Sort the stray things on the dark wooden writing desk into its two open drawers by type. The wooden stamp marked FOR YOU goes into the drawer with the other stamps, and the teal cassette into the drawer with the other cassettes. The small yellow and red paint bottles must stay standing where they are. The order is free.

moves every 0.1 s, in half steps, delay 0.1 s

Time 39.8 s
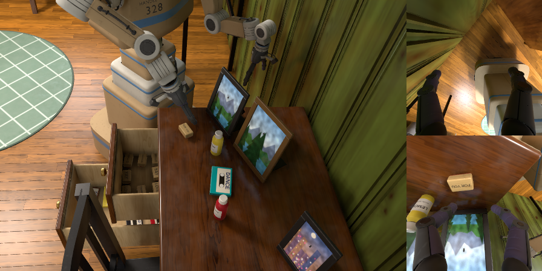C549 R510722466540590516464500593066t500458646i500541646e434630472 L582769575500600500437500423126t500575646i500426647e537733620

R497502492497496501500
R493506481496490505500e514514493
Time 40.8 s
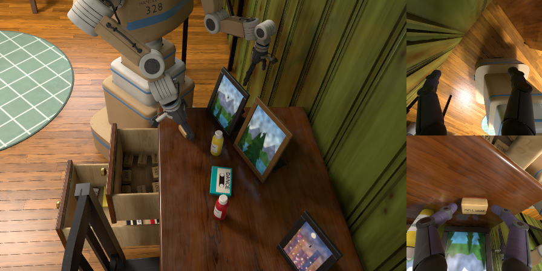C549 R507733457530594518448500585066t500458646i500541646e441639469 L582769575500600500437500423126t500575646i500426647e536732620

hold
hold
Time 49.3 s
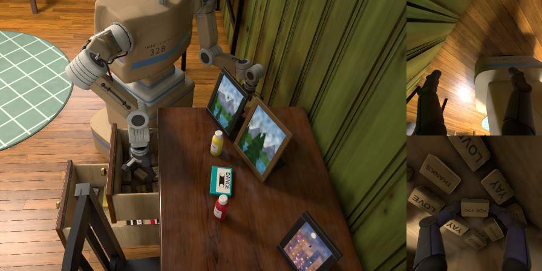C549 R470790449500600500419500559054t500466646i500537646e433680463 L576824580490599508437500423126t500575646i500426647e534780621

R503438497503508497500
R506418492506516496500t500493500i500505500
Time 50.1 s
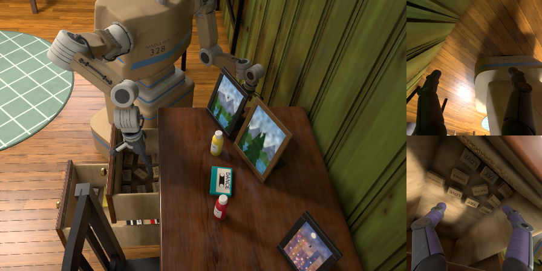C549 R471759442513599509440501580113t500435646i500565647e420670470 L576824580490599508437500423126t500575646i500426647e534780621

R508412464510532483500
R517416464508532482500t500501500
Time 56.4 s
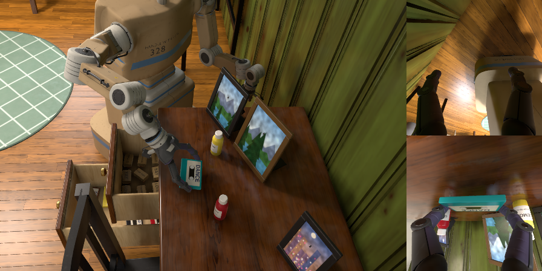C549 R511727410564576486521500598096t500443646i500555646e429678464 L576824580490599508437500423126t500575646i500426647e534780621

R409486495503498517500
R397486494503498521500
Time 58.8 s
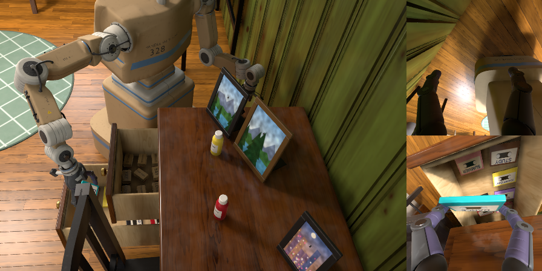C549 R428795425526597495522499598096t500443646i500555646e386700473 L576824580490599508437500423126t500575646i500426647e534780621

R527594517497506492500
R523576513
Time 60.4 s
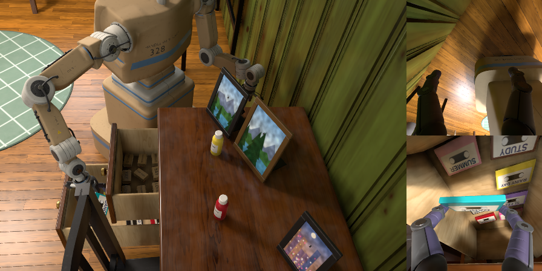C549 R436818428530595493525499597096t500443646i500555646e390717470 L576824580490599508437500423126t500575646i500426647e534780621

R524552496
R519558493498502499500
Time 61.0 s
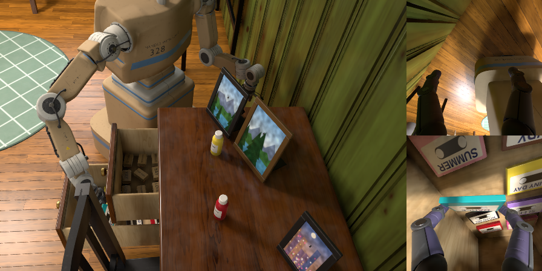C549 R441835425531595492526500596096t500443646i500555646e398734469 L576824580490599508437500423126t500575646i500426647e534780621

R500528500
R499522502
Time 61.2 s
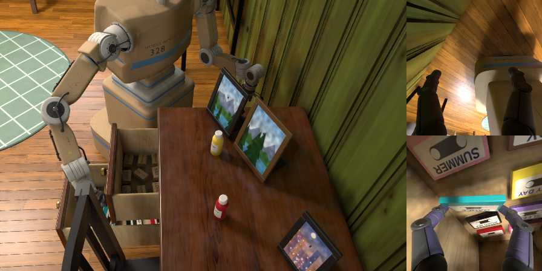C549 R441838425531595492526500596096t500443646i500555646e399735469 L576824580490599508437500423126t500575646i500426647e534780621

R499518502
R499512502
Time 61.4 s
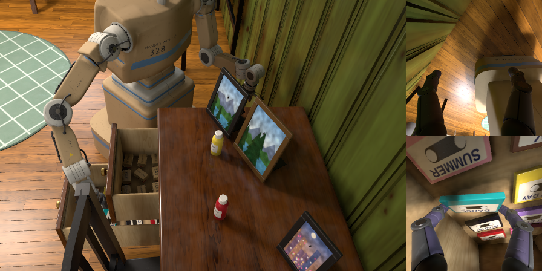C549 R441841425531595491526500596096t500442646i500555646e400738469 L576824580490599508437500423126t500575646i500426647e534780621

R501508503t500513501i500480500
Rt500504501i500494501
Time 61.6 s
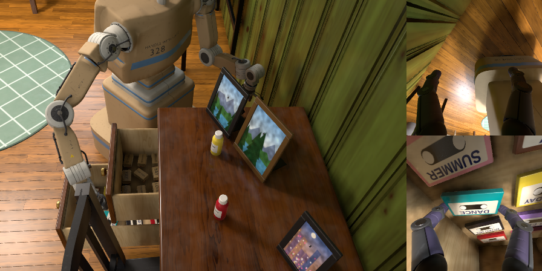C549 R441843425531595491527500596095t500442646i500554646e401739470 L576824580490599508437500423126t500575646i500426647e534780621

R499500502500500500500t500499500i500501500
Rt500497500i500504500
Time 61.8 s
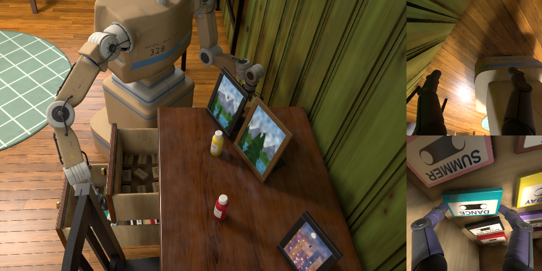C549 R441843425531595491527500596097t500441646i500554646e402740470 L576824580490599508437500423126t500575646i500426647e534780621

Rt500496500i500506500
Rt500496500i500508500
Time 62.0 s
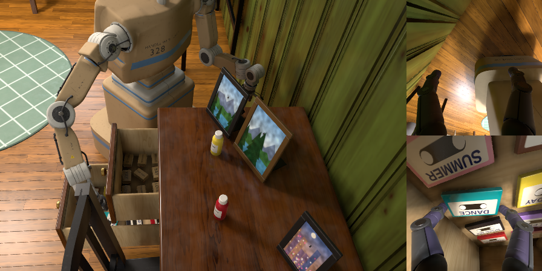C549 R441843425531595492527500596100t500439646i500556646e402740470 L576824580490599508437500423126t500575646i500426647e534780621

Rt500498500i500509500
Ri500508500
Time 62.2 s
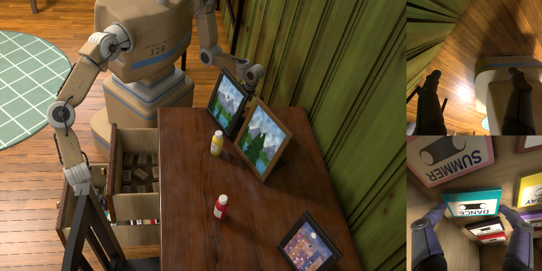C549 R441843425531595492527500596105t500437646i500558647e402740470 L576824580490599508437500423126t500575646i500426647e534780621

Rt500501500
hold
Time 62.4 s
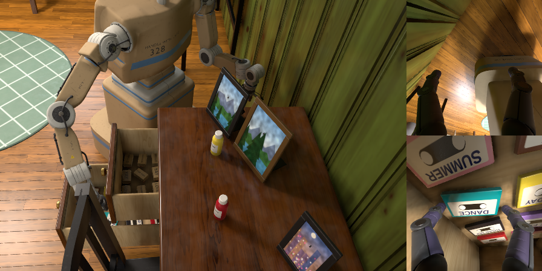C549 R441843425531595492527500596111t500436646i500564647e402740470 L576824580490599508437500423126t500575646i500426647e534780621

hold
Rt500502500
Rt500506501i500492502
Rt500510502i500485503
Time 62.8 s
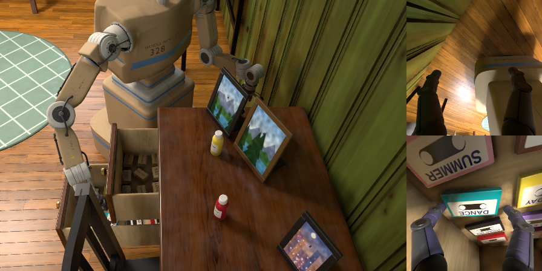C549 R441843425531595492527500596111t500438646i500565647e402740470 L576824580490599508437500423126t500575646i500426647e534780621

Rt500514502i500478503
Rt500513501i500478502
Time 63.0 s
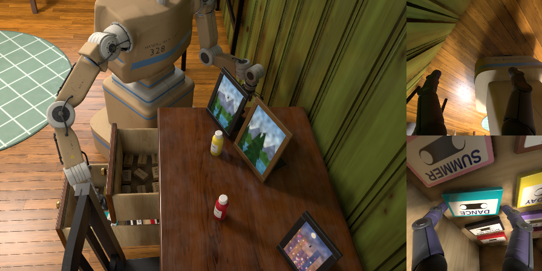C549 R441843425531595492527500596103t500442647i500562648e402740470 L576824580490599508437500423126t500575646i500426647e534780621

Ri500483501
R498500504t500501500i500496501
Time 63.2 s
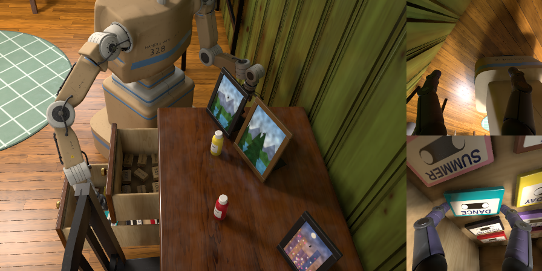C549 R441843425531595492527500596097t500445647i500558648e402740470 L576824580490599508437500423126t500575646i500426647e534780621

R499492502t500499499i500499500
R499482502t500498500i500501500
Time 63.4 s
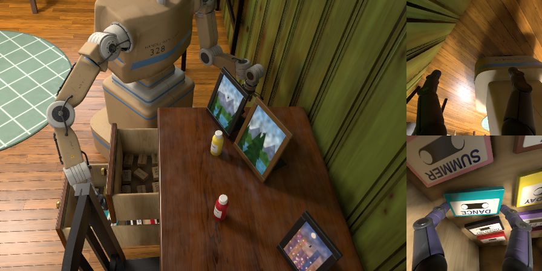C549 R441843425531595492527500596099t500443647i500558648e401739470 L576824580490599508437500423126t500575646i500426647e534780621

R497464505t500498500i500502500
R494450513t500501500i500500499
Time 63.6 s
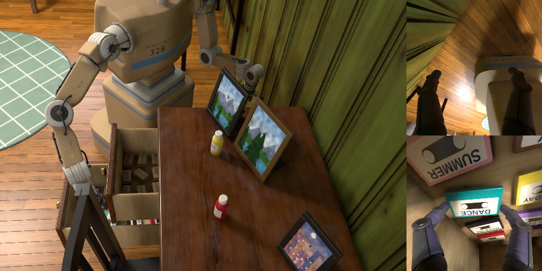C549 R441841425531595491527500596100t500442647i500559648e401738470 L576824580490599508437500423126t500575646i500426647e534780621

R489434519499500502500t500495499i500503499
R485422524501500503500
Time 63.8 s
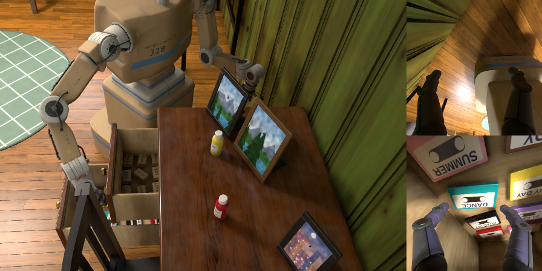C549 R440834427530595491527501596101t500442647i500559647e395731470 L576824580490599508437500423126t500575646i500426647e534780621

R473412520503500503500
R465404514502498505500
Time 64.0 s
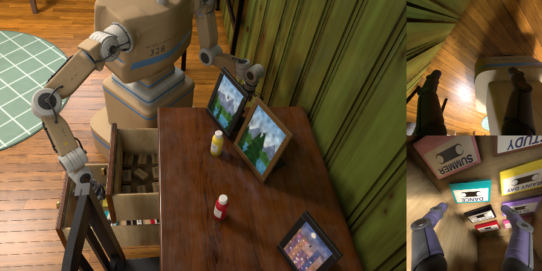C549 R437825429529595491527501596107t500438646i500562647e391721470 L576824580490599508437500423126t500575646i500426647e534780621

R458400505503496508500
R454394494505496509500
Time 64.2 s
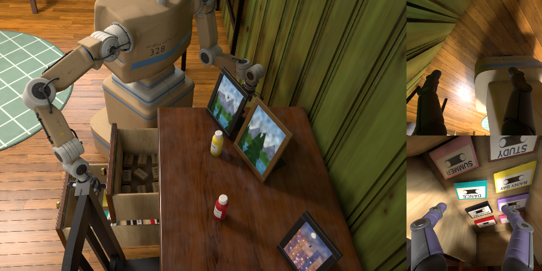C549 R433815430526596492526501597108t500437646i500562647e388711470 L576824580490599508437500423126t500575646i500426647e534780621

R457394484504496511500
R464398479504494511500
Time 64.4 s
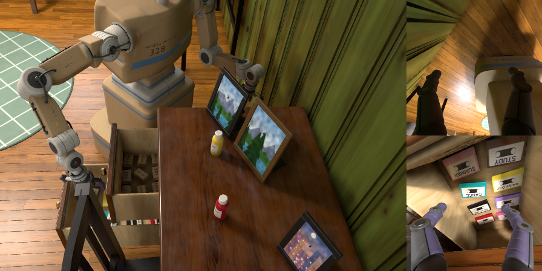C549 R429807429524597493525501597108t500437646i500562647e387707471 L576824580490599508437500423126t500575646i500426647e534780621

R472416480504494511500
R482438483503496508500
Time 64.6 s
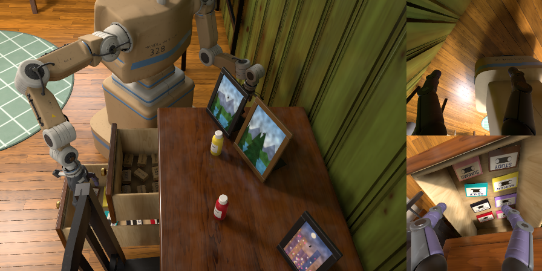C549 R425795426519598494523501597108t500437646i500562647e387700472 L576824580490599508437500423126t500575646i500426647e534780621

R490466493
R496486500
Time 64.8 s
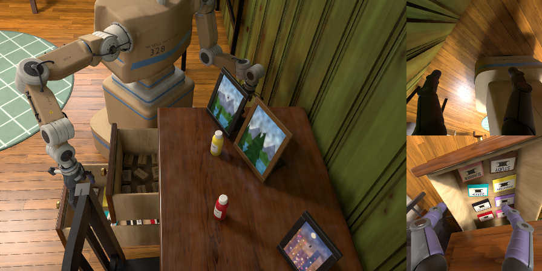C549 R424792424518598495522501598108t500437646i500562647e387700472 L576824580490599508437500423126t500575646i500426647e534780621

R499494502502500501500
hold
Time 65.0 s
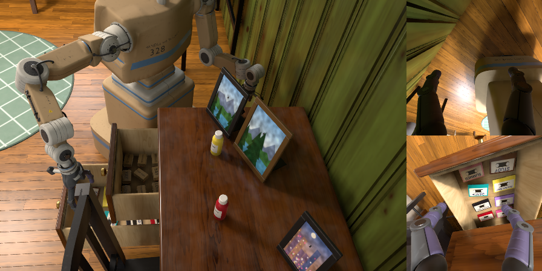C549 R424791424517598496522500598108t500437646i500562647e387700472 L576824580490599508437500423126t500575646i500426647e534780621

hold
hold
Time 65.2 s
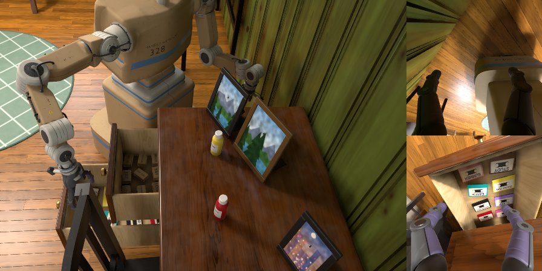C549 R424791424517598496522500598108t500437646i500562647e388700472 L576824580490599508437500423126t500575646i500426647e534780621

hold
hold
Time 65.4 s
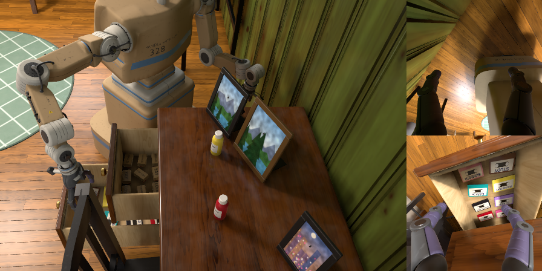C549 R424791424517598496522500598108t500437646i500562647e388700472 L576824580490599508437500423126t500575646i500426647e534780621

hold
hold
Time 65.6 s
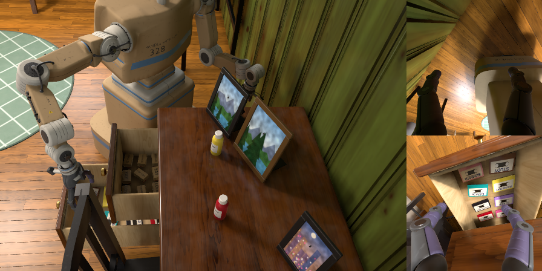C549 R424791424517598496522500598108t500437646i500562647e388700472 L576824580490599508437500423126t500575646i500426647e534780621

hold
hold
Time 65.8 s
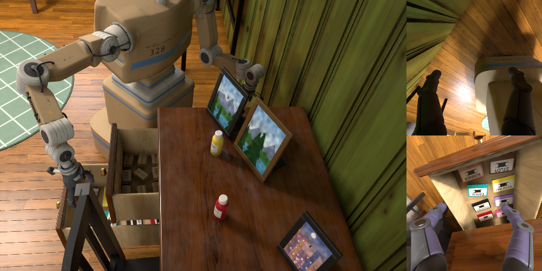C549 R424791424517598496522500598108t500437646i500562647e388700472 L576824580490599508437500423126t500575646i500426647e534780621

done
